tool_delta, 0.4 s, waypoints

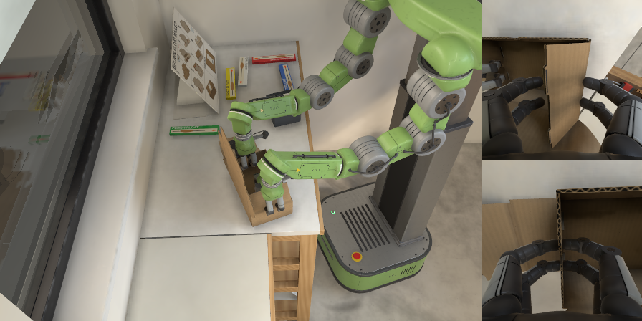R -81 1273 1055, -1 100 -1, 33 0 -95, 0, tips 18 -8 129, 18 6 129, -18 7 129, -18 -8 129. L -8 1209 853, -9 96 26, 32 27 -91, 55, tips 19 37 135, 18 -34 134, -18 -35 134, -18 37 135. Base. Camera 1302, -6 76 64, 100 8 0

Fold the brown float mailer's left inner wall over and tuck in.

R501498509501501500500t501513490i500478483m500478483r500523483 L499520453501501500499t499499501i500498502m500498502r500500503 B500500500
